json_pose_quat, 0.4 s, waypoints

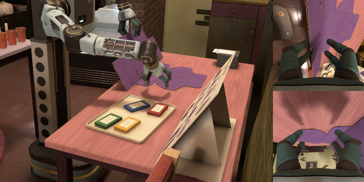R 598 -207 837, 1 66 -75, -100 4 2, 81, tips 19 -48 131, 19 49 131, -19 48 131, -19 -49 131. L 384 6 967, 33 0 -94, 94 1 33, 37, tips 19 28 130, 19 -25 130, -19 -25 130, -19 25 130. Base. Camera 1004 -1539 1366, -33 86 -39, 93 37 3
{"right": {"position": [0.598, -0.207, 0.837], "rotation": [0.248, -0.646, 0.676, 0.252], "gripper": 0.081, "thumb": [0.019, -0.048, 0.131], "index": [0.019, 0.049, 0.131], "middle": [-0.019, 0.048, 0.131], "ring": [-0.019, -0.049, 0.131]}, "left": {"position": [0.384, 0.006, 0.967], "rotation": [0.117, 0.695, 0.699, 0.120], "gripper": 0.037, "thumb": [0.019, 0.028, 0.130], "index": [0.019, -0.025, 0.130], "middle": [-0.019, -0.025, 0.130], "ring": [-0.019, 0.025, 0.130]}, "base": [0.000, 0.000, 0.000]}

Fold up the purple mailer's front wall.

{"right": {"position": [0.582, -0.252, 0.850], "rotation": [0.198, -0.523, 0.803, 0.206], "gripper": 0.071, "thumb": [0.018, -0.045, 0.131], "index": [0.019, 0.045, 0.131], "middle": [-0.019, 0.046, 0.131], "ring": [-0.019, -0.046, 0.131]}, "left": {"position": [0.314, 0.007, 0.921], "rotation": [0.129, 0.692, 0.697, 0.135], "gripper": 0.045, "thumb": [0.019, 0.030, 0.131], "index": [0.019, -0.030, 0.131], "middle": [-0.019, -0.031, 0.131], "ring": [-0.019, 0.030, 0.131]}}
